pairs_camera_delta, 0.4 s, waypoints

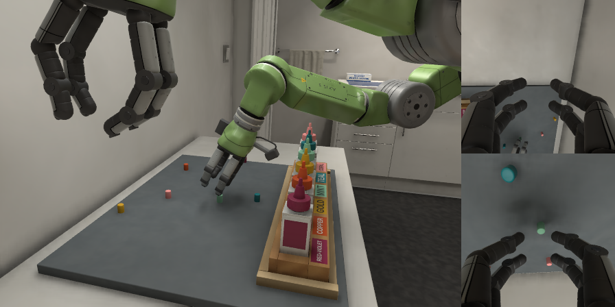R -30 62 746, -41 82 40, -32 28 -91, 37, tips 18 -26 147, 18 27 147, -18 27 146, -18 -26 147. L -122 -40 310, -26 93 28, -95 -30 11, 33, tips 18 24 147, 18 -24 147, -18 -24 146, -18 24 147. Base. Camera 355, 2 -95 -31

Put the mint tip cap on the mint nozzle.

R: position x=-3 y=+6 z=+0 rotation rx=-0.3 ry=-0.6 rz=+0.3 grip=-5 thumb thumb_x=+0 thumb_y=+4 thumb_z=+0 index index_x=+0 index_y=-5 index_z=+0 middle middle_x=+0 middle_y=-3 middle_z=+0 ring ring_x=+0 ring_y=+4 ring_z=+0 | L: position x=+0 y=+0 z=+0 grip=+1 index index_x=+0 index_y=-1 index_z=+0 middle middle_x=+0 middle_y=+0 middle_z=+0 ring ring_x=+0 ring_y=+0 ring_z=+0 | base forward=+0 left=+0 turn_left=+0.0
